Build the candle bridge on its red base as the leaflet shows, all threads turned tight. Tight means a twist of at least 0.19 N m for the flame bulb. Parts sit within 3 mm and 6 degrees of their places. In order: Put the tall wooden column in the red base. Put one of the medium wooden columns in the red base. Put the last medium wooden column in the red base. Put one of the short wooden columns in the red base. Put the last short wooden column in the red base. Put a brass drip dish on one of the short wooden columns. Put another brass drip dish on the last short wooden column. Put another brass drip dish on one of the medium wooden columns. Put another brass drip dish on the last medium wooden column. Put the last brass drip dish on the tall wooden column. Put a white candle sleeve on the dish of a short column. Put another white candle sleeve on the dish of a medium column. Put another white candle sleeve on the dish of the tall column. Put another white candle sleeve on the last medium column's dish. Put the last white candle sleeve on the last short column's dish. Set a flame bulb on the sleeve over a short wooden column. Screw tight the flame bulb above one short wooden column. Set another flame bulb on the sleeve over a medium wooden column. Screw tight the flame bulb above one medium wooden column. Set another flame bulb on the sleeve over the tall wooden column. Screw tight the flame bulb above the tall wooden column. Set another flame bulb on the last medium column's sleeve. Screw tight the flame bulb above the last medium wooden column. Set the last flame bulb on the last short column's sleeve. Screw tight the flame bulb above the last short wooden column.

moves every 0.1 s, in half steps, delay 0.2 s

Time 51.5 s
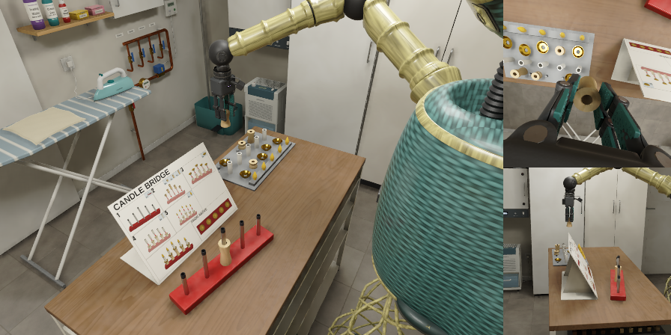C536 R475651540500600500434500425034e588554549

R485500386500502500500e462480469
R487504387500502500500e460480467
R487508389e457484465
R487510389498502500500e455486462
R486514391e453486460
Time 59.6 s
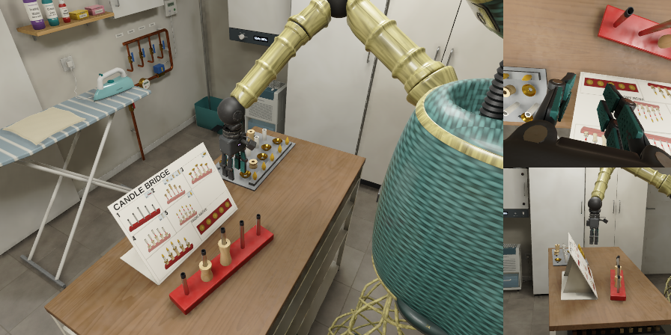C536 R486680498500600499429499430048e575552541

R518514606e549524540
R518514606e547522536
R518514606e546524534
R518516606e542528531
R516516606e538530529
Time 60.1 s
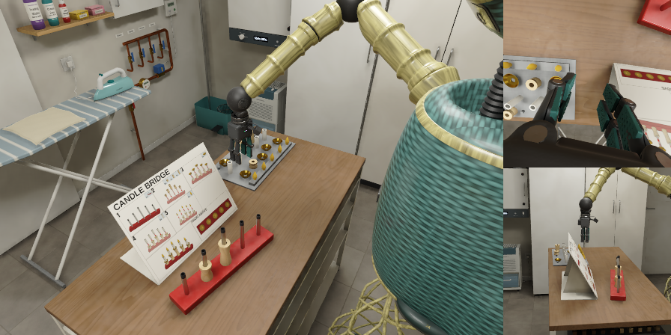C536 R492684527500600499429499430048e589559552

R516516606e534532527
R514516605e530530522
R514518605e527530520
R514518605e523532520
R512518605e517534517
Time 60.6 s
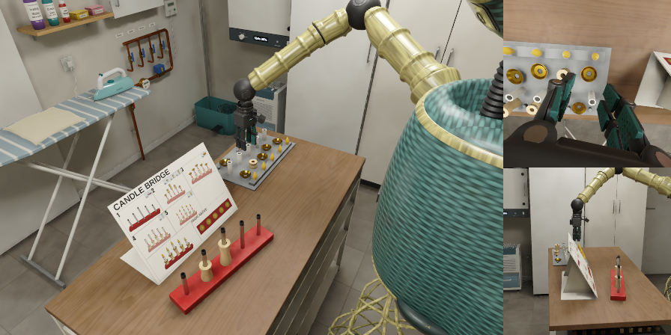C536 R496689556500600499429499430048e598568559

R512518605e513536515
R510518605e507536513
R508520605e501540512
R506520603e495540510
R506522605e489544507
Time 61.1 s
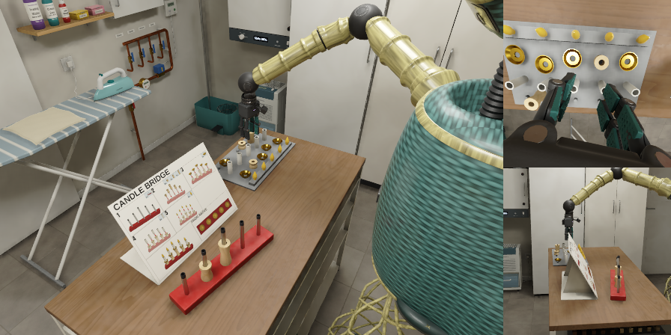C536 R500694585500600499429499430048e601578563

R504524603e482546505
R503526596e476552504
R501528588e474550500
R499530564e474544498
R497524536e480532498
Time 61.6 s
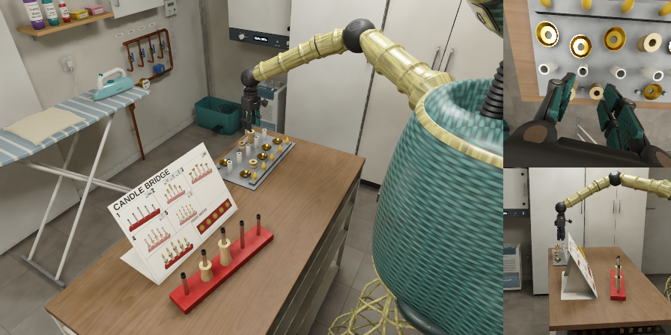C536 R502701613500600499429499430048e597591564

R497512514e490516499
R498502502e496504500
R498498496502500500500
hold
hold
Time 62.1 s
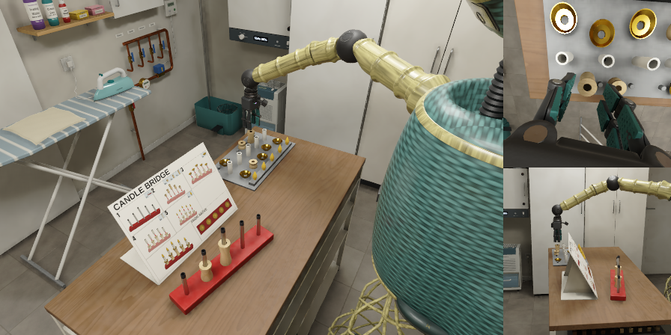C536 R502706621500600499429499430048e594596564

hold
R498512500
R496528502
R496546500
R496552500
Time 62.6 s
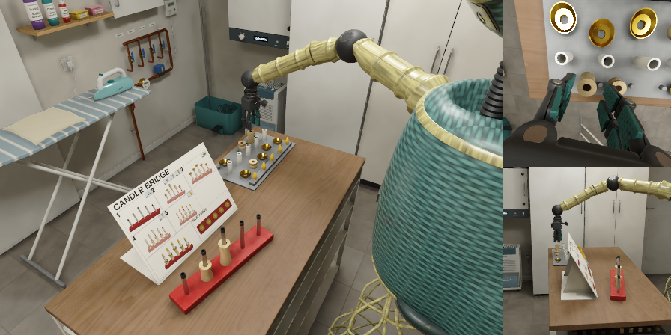C536 R502707621500600500429500430048e592598564

R498544500
R500530500e496526500
R500512498
hold
R498496498
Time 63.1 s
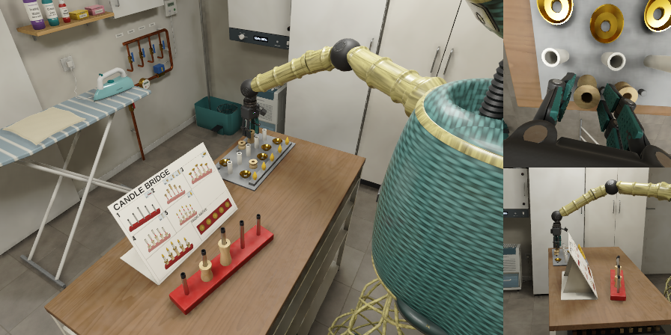C536 R501719621500600500429500430048e590605563

hold
R500498498500500500460
R500498498500500500460
R500498498500500500460
R500500498500500500490
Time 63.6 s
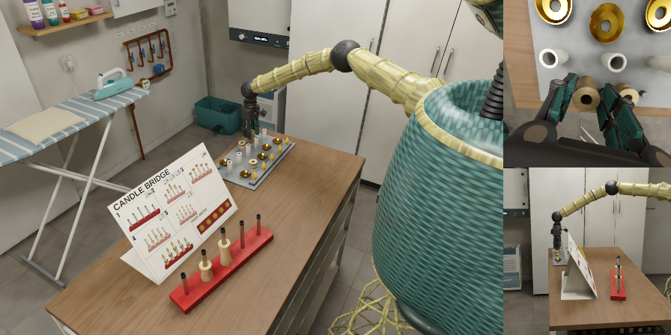C536 R501719621500600500429500430033e590604563

R498496500500500500490
R498478500500500500490
R500456498
R500430498
R502412496
R501412486e522446504
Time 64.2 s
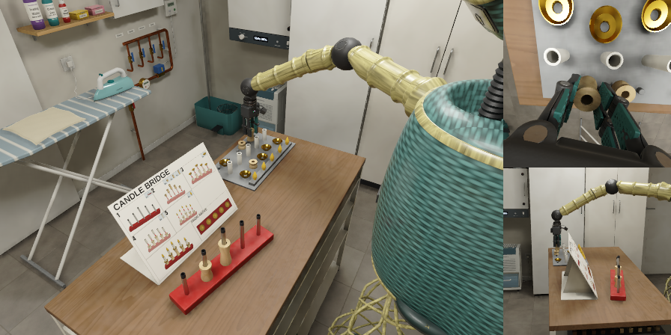C536 R501713621500600500429500430033e592599563

R498426470e524452504
R497444442e530452502
R497456415
R496462399
R494468393
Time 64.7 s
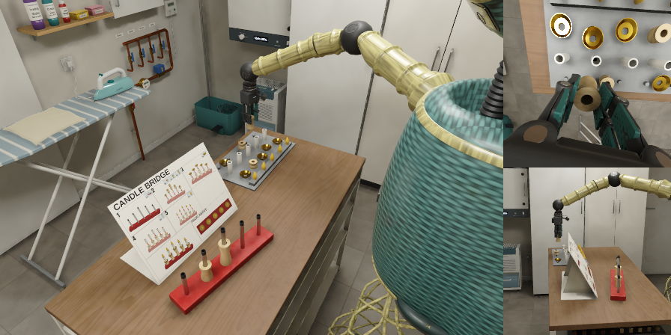C536 R501694612500600500429500430033e600584564

R496476391e515456493
R494480391e511462493
R496482391e505464490
R496482391e499464488
R495482389e495466488
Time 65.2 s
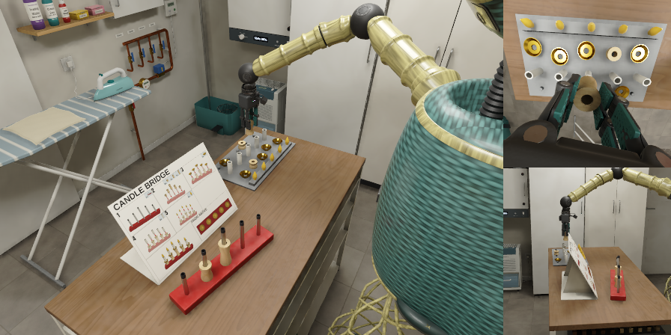C536 R499686584500600500429500430033e603571561

R492484391e489468485
R494486393e485472485
R496486393e483470483
R494484391e477468480
R496488391e474470478
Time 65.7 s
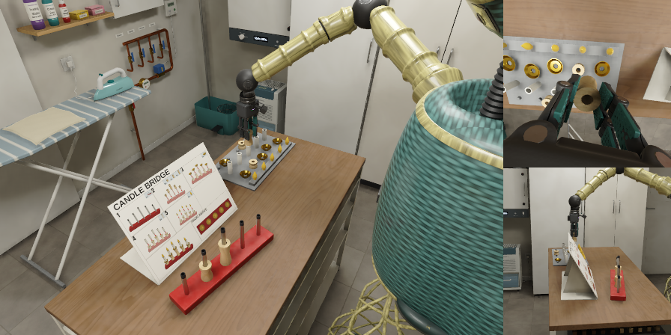C536 R498682555500600500429500430033e600562557

R495486389e470470476
R494488391e466472473
R494488393e464472471
R494488391e460474469
R494488391e458474467
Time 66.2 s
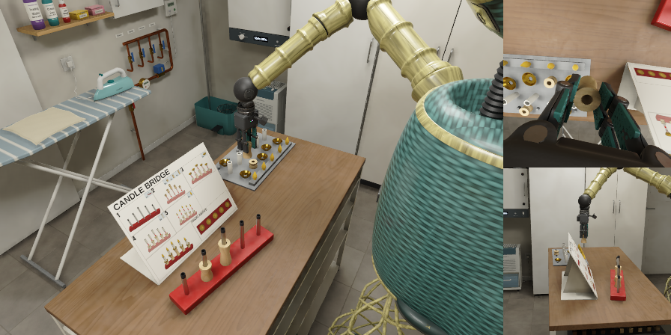C536 R496679526500600500429500430033e592554550

R496490391e457474465
R496490391e455474462
R494488393e453476458
R494490393e451478456
R496490391e450478452
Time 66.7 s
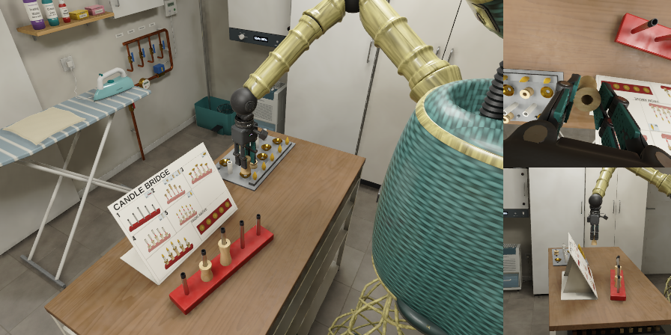C536 R495676497500600500429500430033e579546540

R496492393e448480450
R496494391e446482446
R494496391e446484444
R494496393e447486440
R496502397e448490442
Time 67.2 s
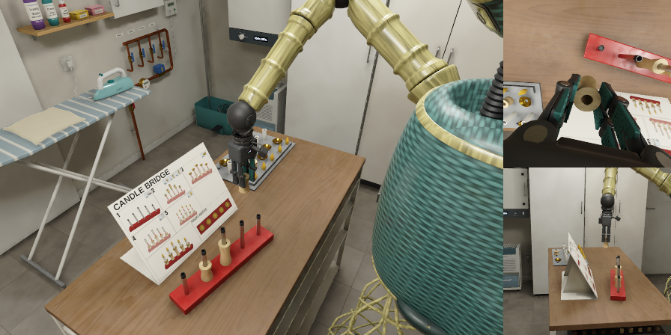C536 R493674468501600500429501430033e564540525

R497506404e448496442
R497514432e459502457
R499518458e472506474
R499512484e487506491
R500504498500500502500e498502498
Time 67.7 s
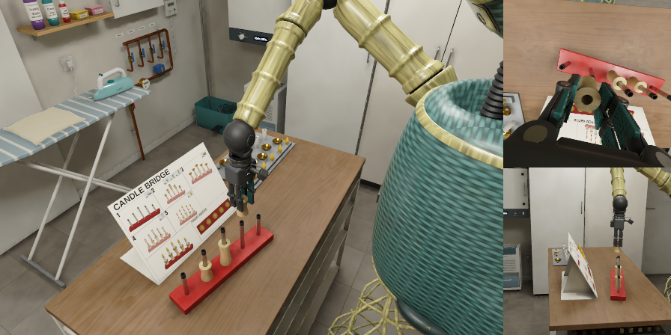C536 R492676445501600500429501430033e551540512

Re502500502
hold
R498500500
R498514502
R498526504
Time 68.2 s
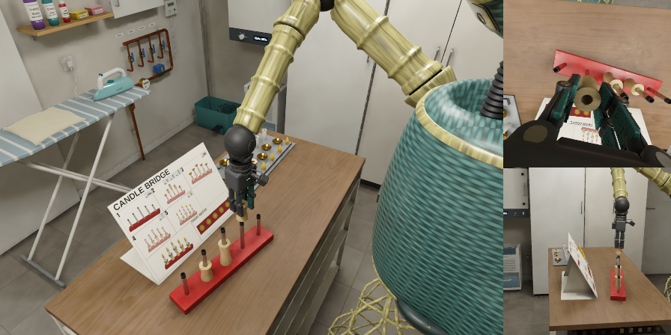C536 R492677444500600500429500430033e551540511

R500528502
R500526500
R500538500e480522496
R500554500e472532494
R500572500e465540487
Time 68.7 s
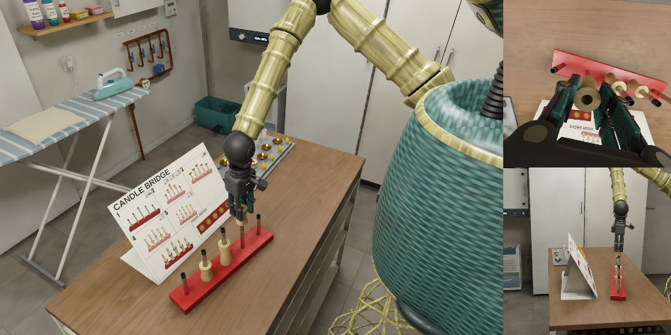C536 R491683444500600500429500430033e547544510

R500584500e459548483
R500590500e457550483
R502584498e459550481
R502568498
R502546500
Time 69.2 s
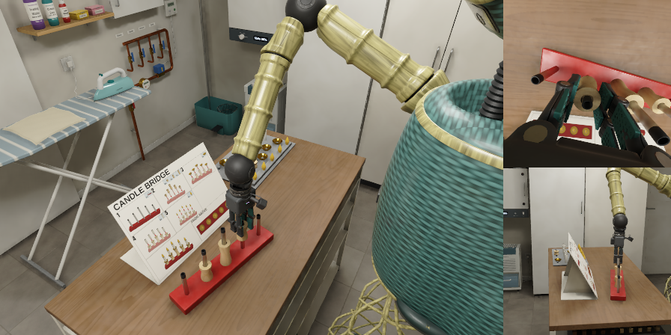C536 R491705444500600500429500430033e536557506

R502522500
R502506500
hold
hold
R502500500500500500515
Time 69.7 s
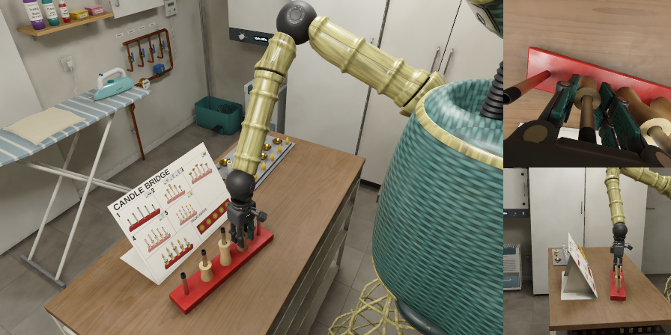C536 R491713444500600500429500430033e533560504

hold
hold
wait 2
R500500498
R498490498
R498470500
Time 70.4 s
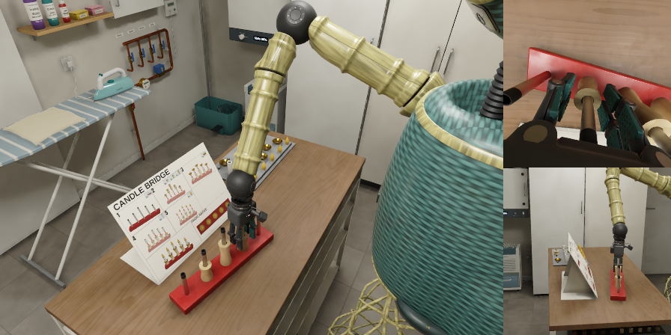C536 R492713444500600500429500430048e533560504

R500442500e527466518
R502418500e538456523
R500404500e546446522
R500404500e549446520
R501418514e548456528
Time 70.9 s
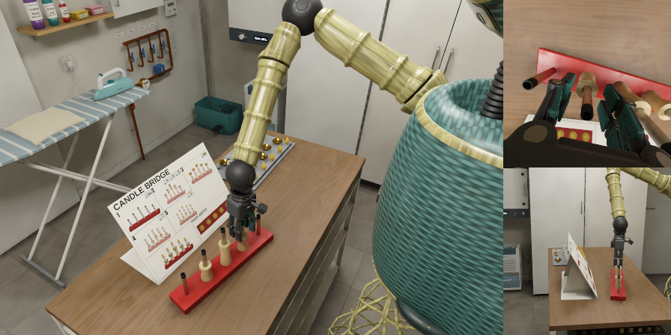C536 R492699444500600500429500430048e541550508

R501440540e549472540
R505464569e552488552
R507484593e557500565
R506498605e557510567
R508506609e555514564
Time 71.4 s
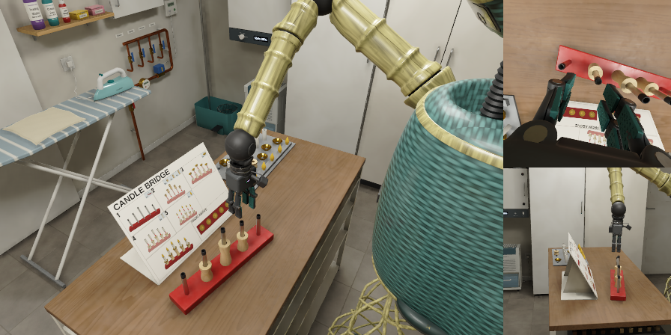C536 R492682455500600500429500430048e556543520

R508510607e553516560
R508512605e552520556
R508514607e552522554
R506514607e550522550
R508516607e549524546
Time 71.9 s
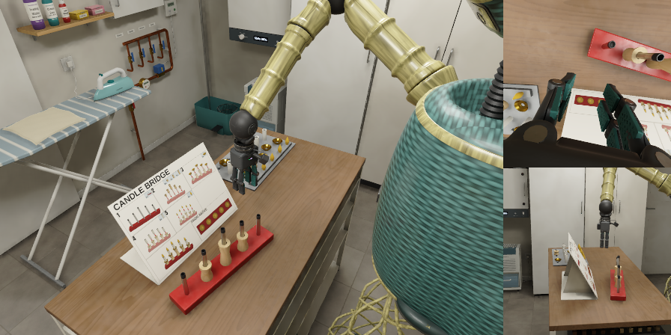C536 R495685484500600500429500430048e571548536

R508518605e547526544
R508518605e545528540
R506518605e541530537
R508520605e539530535
R508520603e540530533
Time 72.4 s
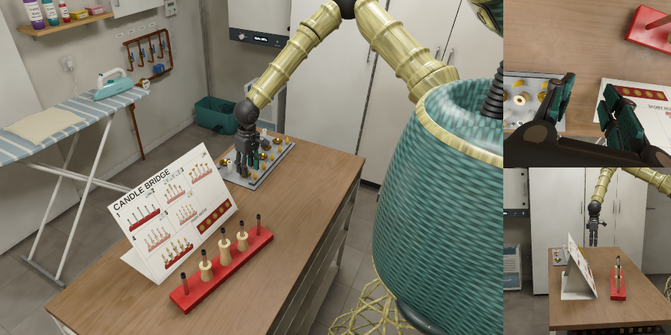C536 R497689513500600499429499430048e584556548

R506522603e534534529
R506524605e530534526
R508524605e528536526
R508526603e524536524
R508530599e519536519
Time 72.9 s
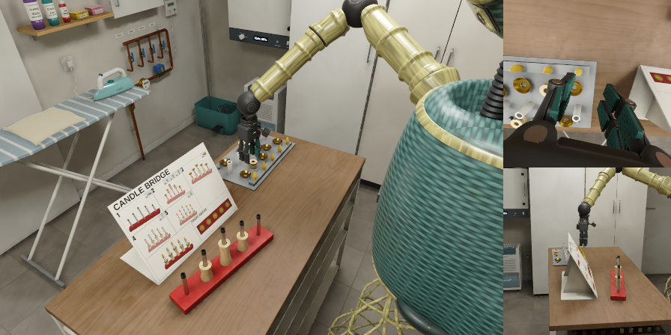C536 R499695541500600499429499430048e594565557

R505532593502500498500e513540517
R504534573
R503532544
R500522520
R500510506
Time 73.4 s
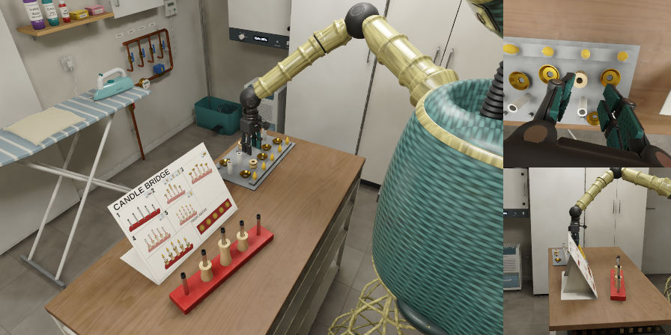C536 R501704565501600500429500430048e597575561

R500500500
hold
hold
R504518496
R508540497
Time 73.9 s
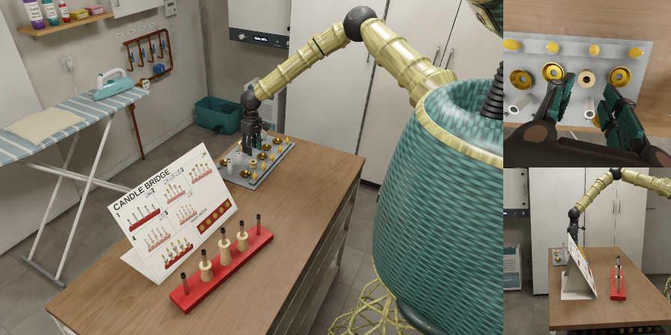C536 R501706567500600500429500430048e597576561

R508560497e490534505
R502568498
R500560498
R498542500500500502500
R500520498
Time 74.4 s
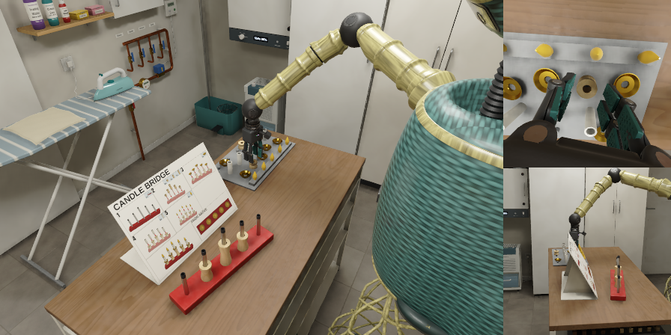C536 R503720567501600500429501430048e592584561

hold
R500498498
hold
R498500500500500500460
R500498500500500500460
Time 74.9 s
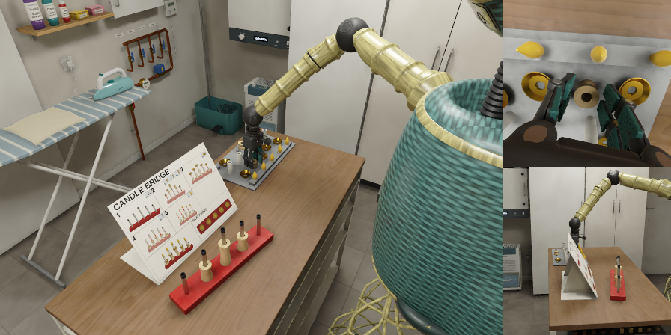C536 R503724567500600500429500430048e592585561

R500498498500500500460
R500498498500500500490
R500496498500500500490
R500478498500500500490
R500456498e518476501
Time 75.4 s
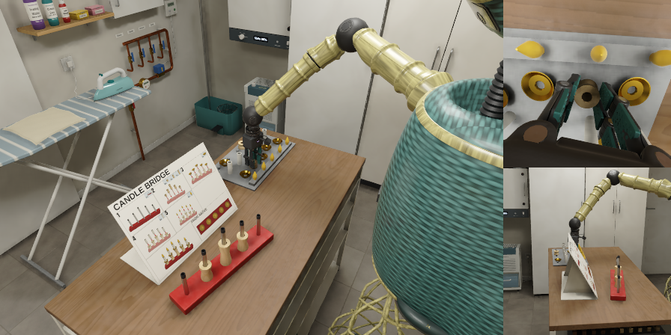C536 R503724567500600500429500430034e592585561

R500430500e526466502
R498414498e530456500
R497412482e524452496
R497424464e515452491
R493436437e503454486
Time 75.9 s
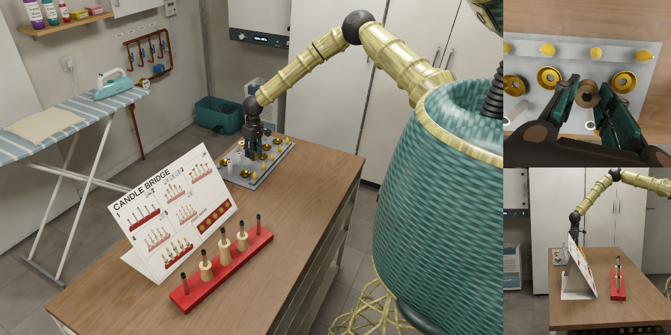C536 R503708566499600500429499430034e598575561

R489444415e489454481
R486454403e478458476
R482460398e472460474
R480466396e466466473
R478468398e462466471
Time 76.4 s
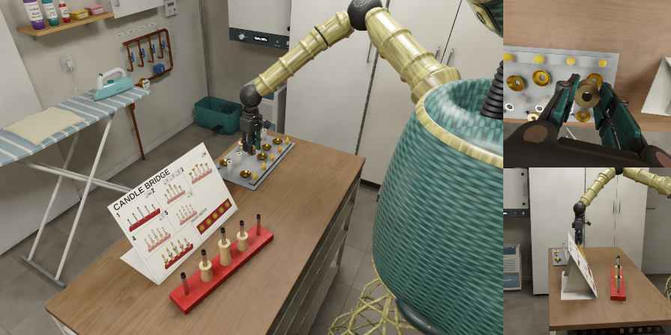C536 R500692546500600500429500430034e595563556

R478474398e458470469
R476474396e456472467
R474476396e451472462
R474478396e449474460
R472480398e447478458
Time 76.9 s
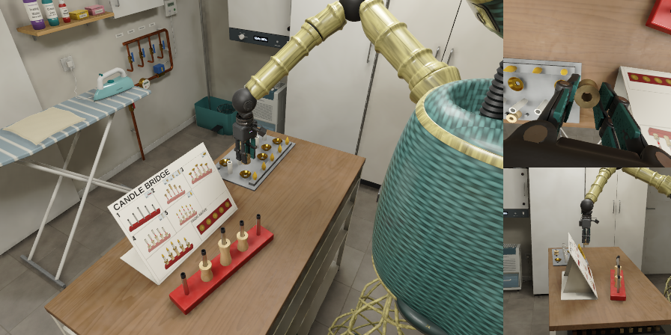C536 R494685519500600500429500430034e583554547

R472482398e447480456
R472482396e446482452
R470484395e444484449
R468484395e442486447
R468486397e442488443
